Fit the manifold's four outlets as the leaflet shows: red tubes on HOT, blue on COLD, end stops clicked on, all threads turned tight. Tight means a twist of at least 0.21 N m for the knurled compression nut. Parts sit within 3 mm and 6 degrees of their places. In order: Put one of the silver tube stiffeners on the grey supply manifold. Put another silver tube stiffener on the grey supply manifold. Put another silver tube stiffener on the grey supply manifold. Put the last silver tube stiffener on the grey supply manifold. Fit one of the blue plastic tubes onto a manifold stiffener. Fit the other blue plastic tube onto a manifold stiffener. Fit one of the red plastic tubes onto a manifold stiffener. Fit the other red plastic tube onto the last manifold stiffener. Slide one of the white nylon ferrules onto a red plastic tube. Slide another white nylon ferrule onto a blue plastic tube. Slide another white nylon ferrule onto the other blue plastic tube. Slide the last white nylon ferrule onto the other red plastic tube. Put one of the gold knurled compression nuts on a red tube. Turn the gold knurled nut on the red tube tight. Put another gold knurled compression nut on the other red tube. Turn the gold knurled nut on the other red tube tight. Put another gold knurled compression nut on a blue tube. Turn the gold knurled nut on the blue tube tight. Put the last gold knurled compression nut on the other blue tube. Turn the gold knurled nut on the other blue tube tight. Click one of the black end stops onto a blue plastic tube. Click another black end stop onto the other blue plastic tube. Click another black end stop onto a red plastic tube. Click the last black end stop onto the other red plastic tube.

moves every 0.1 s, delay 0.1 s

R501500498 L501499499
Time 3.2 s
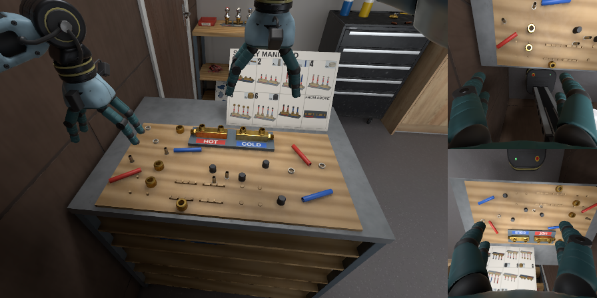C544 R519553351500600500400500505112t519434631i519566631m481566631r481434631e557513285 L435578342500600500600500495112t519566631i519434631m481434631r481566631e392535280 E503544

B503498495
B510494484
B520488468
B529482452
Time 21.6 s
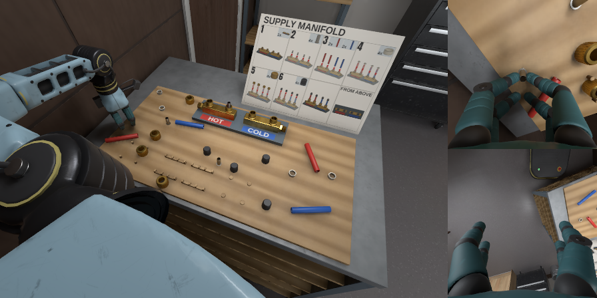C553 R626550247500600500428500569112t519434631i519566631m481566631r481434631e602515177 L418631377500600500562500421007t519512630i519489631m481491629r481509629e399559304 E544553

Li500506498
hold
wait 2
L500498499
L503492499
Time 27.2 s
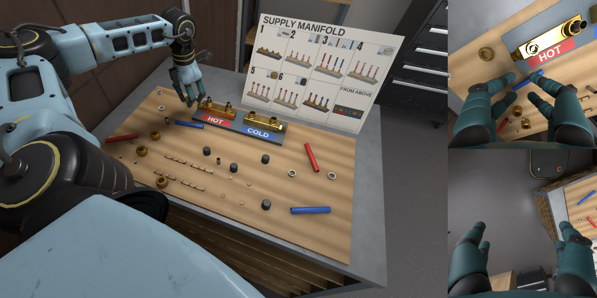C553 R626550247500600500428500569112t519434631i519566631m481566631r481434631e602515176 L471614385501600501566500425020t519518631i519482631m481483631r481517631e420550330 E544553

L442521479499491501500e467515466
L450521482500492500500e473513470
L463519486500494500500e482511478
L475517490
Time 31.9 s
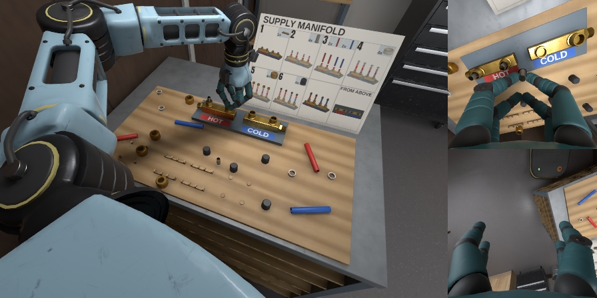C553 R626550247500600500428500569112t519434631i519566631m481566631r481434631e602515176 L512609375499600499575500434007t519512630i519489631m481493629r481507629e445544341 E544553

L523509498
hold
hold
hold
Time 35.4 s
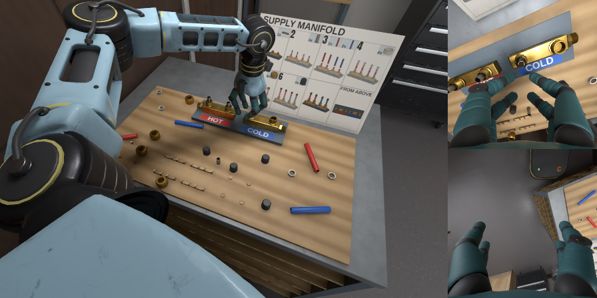C553 R626550247500600500428500569112t519434631i519566631m481566631r481434631e602515176 L515612368497600497571500430021t519518631i519481631m481483630r481517630e446545341 E544553

L463505450491514510500
L462511448490516512500m500499501
L463515448490516512500e484502495
L464518450491516512500
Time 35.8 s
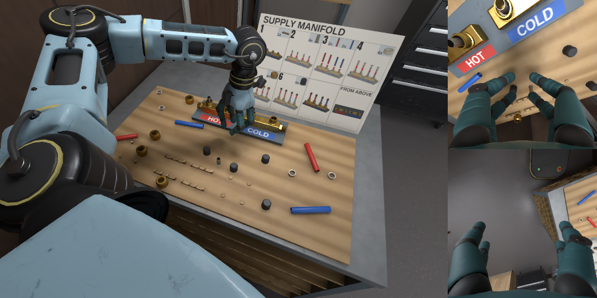C553 R626550247500600500428500569112t519434631i519566631m481566631r481434631e602515176 L504614352485598490559500419021t519518631i519481631m481482631r481518631e438546340 E544553

L468519455493513511500
L472519461494510509500
L479517471496506506500
L486515480
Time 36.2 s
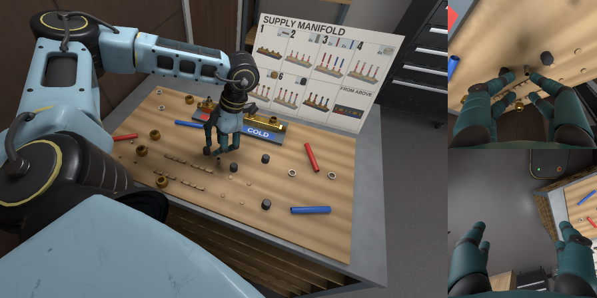C553 R626550247500600500428500569112t519434631i519566631m481566631r481434631e602515177 L495620341475596487549501413021t519518631i519481631m481482631r481518631e435547339 E544553

L492510489
L496505494499501501500
hold
hold
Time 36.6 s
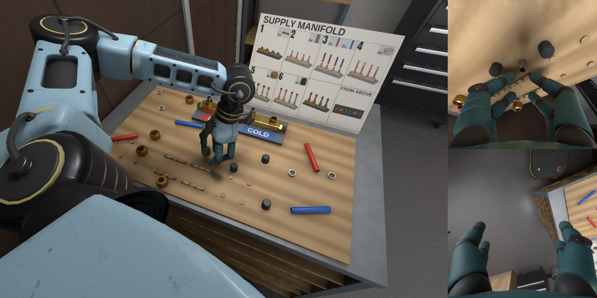C553 R626550247500600500428500569112t519434631i519566631m481566631r481434631e602515177 L492623337473595486547500412021t519518631i519481631m481482631r481518631e434548338 E544553

hold
L499505499
L499510499
L499514499
L500514499
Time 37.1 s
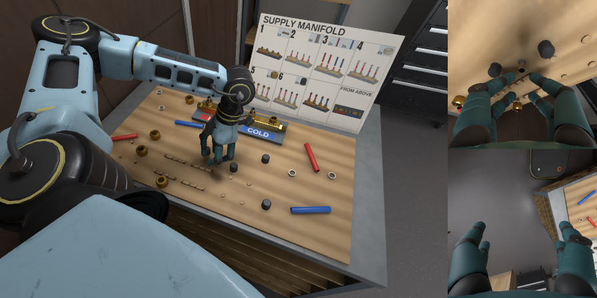C553 R626550247500600500428500569112t519434631i519566631m481566631r481434631e602515177 L492624337472595485547500412021t519518631i519481631m481482631r481518631e435549338 E544553

L500512500
L499509499
hold
L499502499
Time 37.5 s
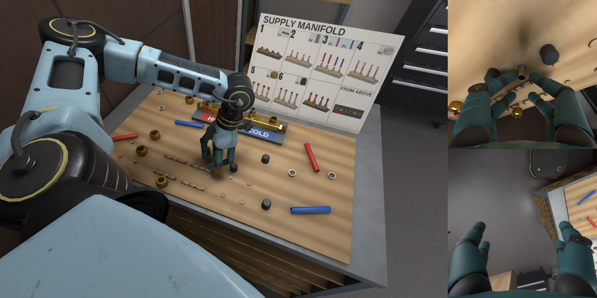C553 R626550247500600500428500569112t519434631i519566631m481566631r481434631e602515177 L492629337472595485547500412021t519518631i519481631m481482631r481518631e436550339 E544553

hold
hold
L500500500t500496500i500506500m500506500r500496500
hold
Lt500496500i500506500m500506500r500496500
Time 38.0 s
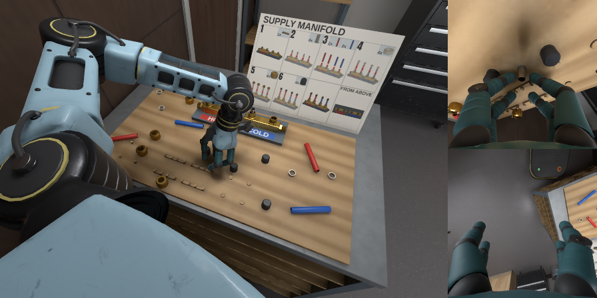C553 R626550247500600500428500569112t519434631i519566631m481566631r481434631e602515177 L492629337472595485547500412019t519518631i519482631m481483631r481517631e436550339 E544553

L500499500t500496500i500505499m500505499r500495500
Lt500496500
Lt500498499i500505498m500505498r500497499
Lt500497499i500508498m500506498r500495498
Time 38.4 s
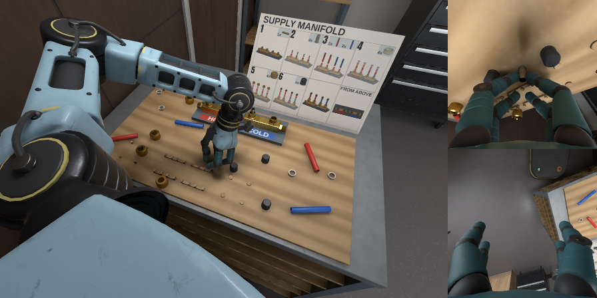C553 R626550247500600500428500569112t519434631i519566631m481566631r481434631e602515177 L492629337472595485547500412009t519513631i519488631m481489631r481512631e436550339 E544553

L499498500i500507497
L502491501t500496499i500507498m500504499
L506483504m500503499r500498499
L518476513i500506498
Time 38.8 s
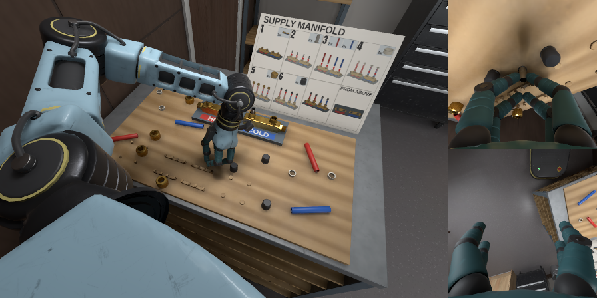C553 R626550247500600500428500569112t519434631i519566631m481566631r481434631e602515177 L493628338472595485547500412007t519513631i519489631m481494629r481508629e436549339 E544553

L530471522
L541469530
L549467535e549485510
L553468538e556485508
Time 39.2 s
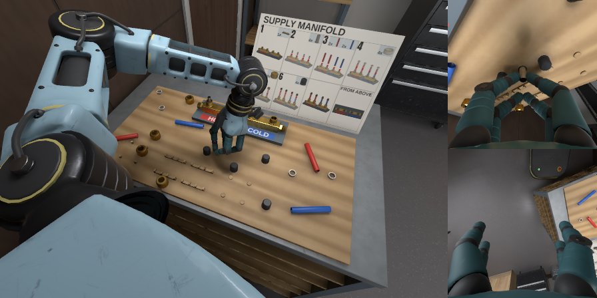C553 R626550247500600500428500569112t519434631i519566631m481566631r481434631e602515177 L502619345472595485547500412007t519512631i519489631m481494629r481508629e446546342 E544553

L555469540
L556472540
L556476540
L552485537
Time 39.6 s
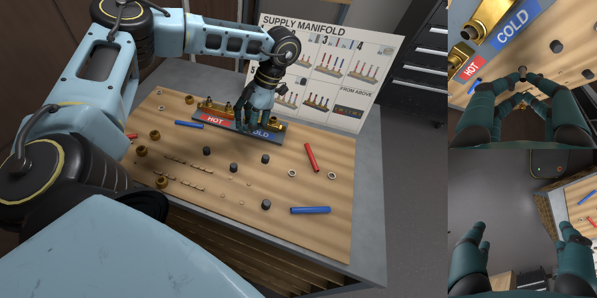C553 R626550247500600500428500569112t519434631i519566631m481566631r481434631e602515176 L519610358472595484547500412007t519512631i519489631m481494629r481508629e466543343 E544553

L545494533
L533504524
L521510515
L510510508
